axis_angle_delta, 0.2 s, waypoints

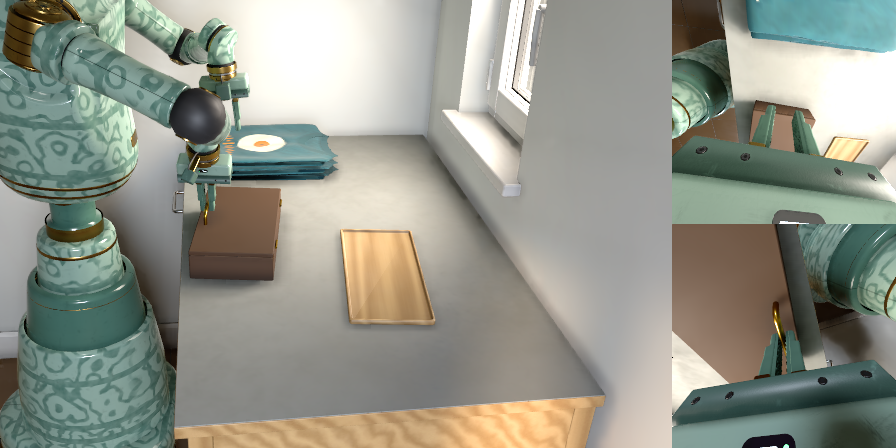R 305 -52 864, 1 20 -98, -100 5 0, 8. L 345 173 964, 12 -1 -99, 99 -4 12, 25. Base. Camera 448 -1564 1617, 8 88 -47, 100 -7 4

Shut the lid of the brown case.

right position: 0.2 -0.2 0.0; rotation: -0.99 0.12 0.01 0.4; gripper: 3.5
left position: 0.0 -0.1 -0.1; rotation: -0.57 -0.80 0.18 0.2
base: 0.0 0.1 0.0
